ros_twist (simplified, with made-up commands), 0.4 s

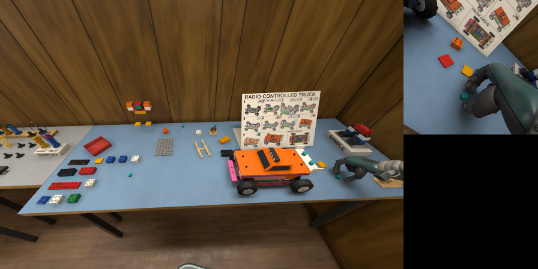R 584 -535 852, 4 2 -100, 93 36 4, 27, tips 14 26 125, 24 67 126, 7 68 126, -10 40 66, -21 39 59. Base. Camera 134 11 1395, 72 16 -67, 21 -98 0

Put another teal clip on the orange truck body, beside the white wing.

twist: {linear: {x: -0.001, y: 0.000, z: -0.035}, angular: {x: 0.00, y: 0.00, z: 0.00}}
gripper: {position: 0.027}
thumb: {thumb_x: 0.000, thumb_y: 0.000, thumb_z: 0.000}
index: {index_x: 0.000, index_y: 0.000, index_z: 0.000}
middle: {middle_x: 0.000, middle_y: 0.000, middle_z: 0.000}
ring: {ring_x: 0.000, ring_y: 0.000, ring_z: 0.000}
little: {little_x: 0.000, little_y: 0.000, little_z: 0.000}
cmd_vel: {linear: {x: 0.000, y: 0.000}, angular: {z: 0.000}}
